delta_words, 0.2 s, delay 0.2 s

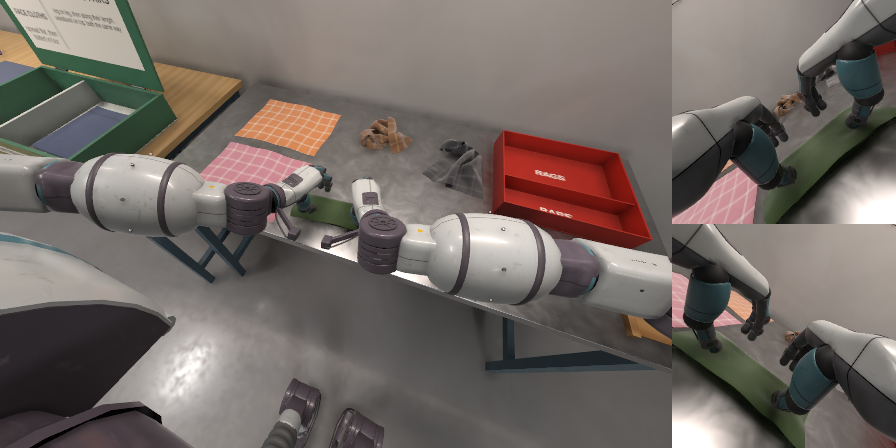R 65 533 397, 1 91 41, 4 -41 91, 48, tips 21 25 153, 30 93 154, 6 93 155. L -51 533 432, 22 91 34, -49 41 -77, 48, tips 21 -25 153, 30 -93 155, 6 -93 154. Base. Head 24 57. Camera 583, 0 84 54, 100 0 0

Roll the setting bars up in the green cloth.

R left 4 down 7 near 9 tipaway 0 open 6t501494501i500499500m500500500 L left 5 down 8 near 8 tipaway 0 open 8t500508501m500500500 B500500500 E500500
